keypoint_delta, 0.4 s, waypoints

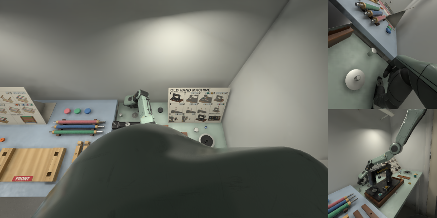R -262 965 534, 3 98 20, -99 0 15, 17, tips 22 31 128, 23 82 130, 8 52 89, -13 49 80. Base. Camera 982, 0 88 47, 100 0 0

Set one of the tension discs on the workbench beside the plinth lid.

R500510501504500499495500501i500500500m500500500r500500500 B500500500
